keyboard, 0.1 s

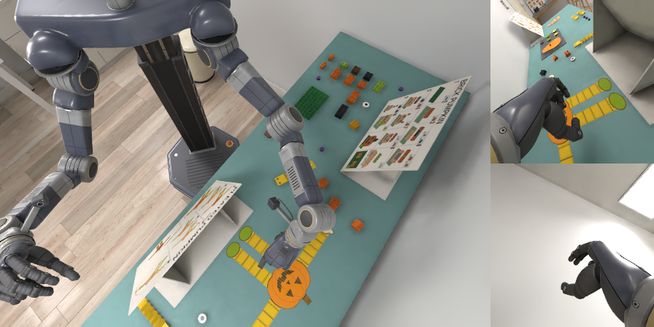R -353 469 -31, 91 17 -38, 11 -98 -17, 48, tips 15 15 124, 24 78 125, 6 78 125, -10 40 66, -22 39 60. L 49 800 35, -9 99 9, 61 -2 79, 30, tips 16 -15 107, 16 -78 107, 6 -43 74, -10 -40 66, -21 -39 60. Base. Camera 920, -4 93 38, 100 4 0

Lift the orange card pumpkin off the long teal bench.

L> a1 f16 s1
